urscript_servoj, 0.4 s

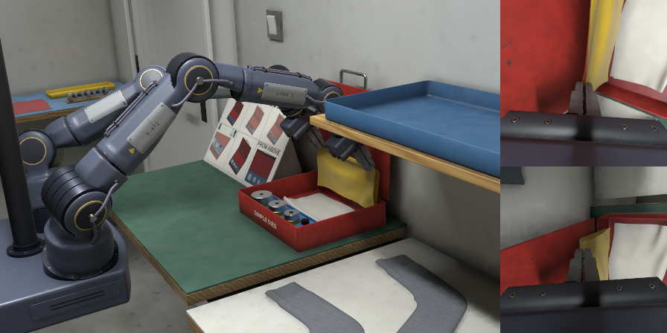R joints -11 52 -27 54 7 42 80, 746 -259 1005, 54 0 -84, -84 0 -54, 2. L joints -22 74 20 29 -56 63 -51, 746 -52 1008, 54 0 -84, -84 -1 -54, 2. Torso joints 514. Base. Camera -161 -1421 1514, 43 84 -32, 88 -47 -6
servoj([-0.1915, 0.9082, -0.4740, 0.9472, 0.1139, 0.7318, 1.4045]) # right
rq_move(250) # right
servoj([-0.3844, 1.2828, 0.3531, 0.5034, -0.9854, 1.1013, -0.8980]) # left
rq_move(250) # left
set_torso([0.514])
set_base([0.000, 0.000, 0.0000])

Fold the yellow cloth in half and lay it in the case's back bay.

servoj([-0.1872, 0.9175, -0.4727, 1.0617, 0.1133, 0.6911, 1.3975]) # right
rq_move(255) # right
servoj([-0.3330, 1.2699, 0.3918, 0.6665, -1.0175, 1.0797, -0.8146]) # left
rq_move(255) # left
set_base([0.000, 0.000, 0.0001])
